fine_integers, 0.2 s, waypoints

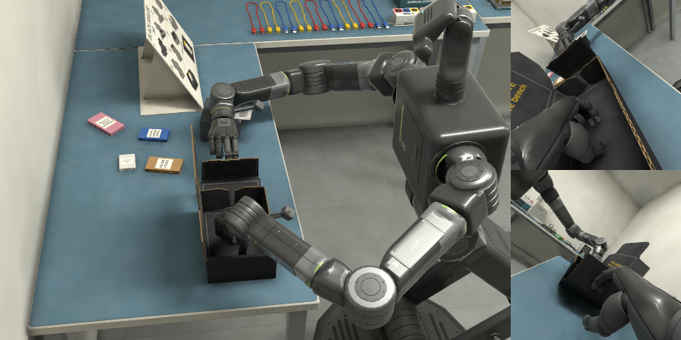R 498 -153 60, 3 65 -76, 3 76 65, 49, tips 15 15 124, 24 78 125, 7 79 125, -10 40 66, -22 39 60. L 502 89 17, 1 0 -100, -14 99 0, 29, tips 15 -25 124, 24 -69 125, 6 -69 125, -10 -40 66, -22 -40 59. Base. Camera 615 1183 1175, -10 -76 -64, -99 12 1
49803,-15346,6001,610,29313,10823,4891,1491,1466,12430,2358,7839,12523,653,7874,12506,-982,4037,6591,-2162,3923,5970,50168,8886,1728,-2136,31259,-6,2890,1457,-2508,12397,2381,-6868,12513,627,-6928,12516,-992,-4049,6605,-2152,-3960,5912,0,0,0

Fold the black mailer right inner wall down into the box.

49808,-11719,7475,599,28884,11842,4939,1504,1440,12432,2360,7971,12532,658,7900,12511,-985,4049,6591,-2091,3897,5951,50082,8929,644,-2133,31299,56,3339,1557,-2411,12496,2442,-7459,12621,573,-7003,12522,-994,-4054,6657,-2130,-3962,5917,-12,7,1
